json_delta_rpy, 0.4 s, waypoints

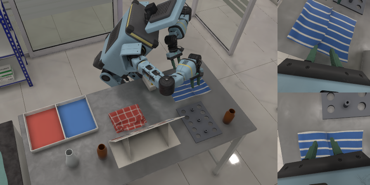R 511 -304 930, 21 -26 -94, -79 -62 -1, 43. L 378 -141 929, 36 -45 -82, -79 -62 0, 40. Base. Camera 182 -1549 2361, -4 62 -79, 99 11 4

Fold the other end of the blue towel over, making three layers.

{"right": {"position": {"x": -0.5, "y": -0.1, "z": -0.1}}, "left": {"position": {"x": -0.3, "y": -0.2, "z": -0.1}}, "base": {"forward": -34.0, "left": 0.6, "turn_left": -6.7}}
